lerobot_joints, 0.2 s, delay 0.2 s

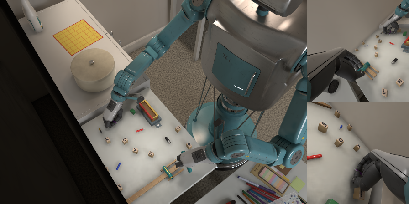R joints 36 24 -22 92 21 -72 19, 593 -243 -5, 0 0 -100, 100 6 0, 0, tips 18 36 105, 19 55 107, 6 43 73. L joints 43 19 -22 110 40 -91 16, 531 117 122, -7 -20 -98, -91 41 -2, 8, tips 16 -36 124, 25 -59 125, 7 -59 125. Torso joints 252. Base. Camera 833 294 1020, -36 -41 -84, -73 68 -2
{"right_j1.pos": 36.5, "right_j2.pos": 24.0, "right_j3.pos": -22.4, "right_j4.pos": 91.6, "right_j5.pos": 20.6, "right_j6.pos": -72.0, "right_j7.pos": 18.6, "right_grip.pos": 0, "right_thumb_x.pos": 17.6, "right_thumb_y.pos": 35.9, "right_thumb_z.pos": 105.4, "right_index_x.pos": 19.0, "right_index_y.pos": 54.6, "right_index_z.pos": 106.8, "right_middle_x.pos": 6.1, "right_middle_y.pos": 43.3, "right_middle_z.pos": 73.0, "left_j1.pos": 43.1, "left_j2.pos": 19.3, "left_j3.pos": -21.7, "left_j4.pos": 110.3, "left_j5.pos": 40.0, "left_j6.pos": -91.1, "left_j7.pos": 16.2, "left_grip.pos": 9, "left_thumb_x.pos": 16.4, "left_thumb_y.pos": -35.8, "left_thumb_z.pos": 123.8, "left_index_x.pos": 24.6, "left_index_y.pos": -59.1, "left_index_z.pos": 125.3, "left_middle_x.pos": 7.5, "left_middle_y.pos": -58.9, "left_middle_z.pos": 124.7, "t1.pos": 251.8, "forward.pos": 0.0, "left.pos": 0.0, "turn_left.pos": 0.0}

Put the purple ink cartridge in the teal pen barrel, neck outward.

{"right_j1.pos": 37.3, "right_j2.pos": 24.3, "right_j3.pos": -22.1, "right_j4.pos": 93.2, "right_j5.pos": 21.1, "right_j6.pos": -74.3, "right_j7.pos": 18.8, "right_grip.pos": 0, "right_thumb_x.pos": 18.6, "right_thumb_y.pos": 39.2, "right_thumb_z.pos": 104.2, "right_index_x.pos": 19.0, "right_index_y.pos": 51.6, "right_index_z.pos": 105.8, "right_middle_x.pos": 6.1, "right_middle_y.pos": 43.3, "right_middle_z.pos": 69.0, "left_j1.pos": 43.1, "left_j2.pos": 19.3, "left_j3.pos": -21.7, "left_j4.pos": 110.3, "left_j5.pos": 40.0, "left_j6.pos": -91.1, "left_j7.pos": 16.2, "left_grip.pos": 0, "left_thumb_x.pos": 20.5, "left_thumb_y.pos": -63.8, "left_thumb_z.pos": 110.8, "left_index_x.pos": 21.2, "left_index_y.pos": -44.1, "left_index_z.pos": 119.4, "left_middle_x.pos": 5.7, "left_middle_y.pos": -45.2, "left_middle_z.pos": 117.7, "t1.pos": 251.8, "forward.pos": 0.0, "left.pos": 0.0, "turn_left.pos": 0.0}
